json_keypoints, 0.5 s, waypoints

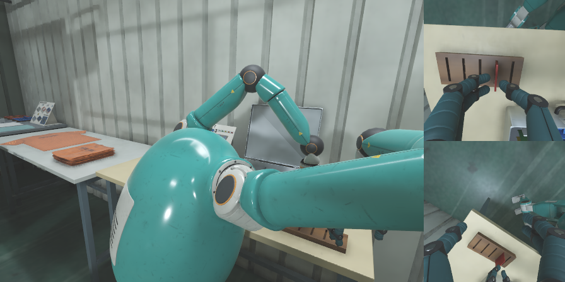R 328 -303 153, 0 0 -100, -96 28 0, 96, tips 0 -57 146, 12 56 147, -12 56 147. L 385 -79 84, 0 -1 -100, -55 83 -1, 15, tips 0 17 145, 12 -15 147, -12 -15 146. Base. Camera -191 -605 511, 37 89 -25, 92 -38 1
{"right": {"points": [328.9, -303.2, 272.9, 384.1, -319.2, 152.7, 272.6, -286.7, 153.2], "thumb": [0.0, -57.3, 145.5], "index": [11.5, 55.9, 146.6], "middle": [-11.5, 56.2, 146.5]}, "left": {"points": [384.5, -78.4, 203.6, 374.9, -64.7, 83.5, 394.1, -93.5, 83.7], "thumb": [0.0, 16.6, 145.2], "index": [11.5, -15.1, 146.8], "middle": [-11.5, -15.1, 146.3]}, "base": [0.0, 0.0, 0.000]}

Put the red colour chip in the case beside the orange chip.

{"right": {"points": [329.2, -303.3, 272.8, 384.5, -319.4, 152.5, 272.8, -286.8, 153.1], "thumb": [0.0, -57.9, 145.5], "index": [11.5, 56.7, 146.5], "middle": [-11.5, 56.5, 146.5]}, "left": {"points": [385.8, -76.8, 174.4, 376.1, -63.1, 54.4, 395.3, -91.9, 54.5], "thumb": [0.0, 16.9, 145.3], "index": [11.5, -15.7, 146.9], "middle": [-11.5, -14.7, 146.4]}, "base": [-0.1, 0.2, 0.000]}
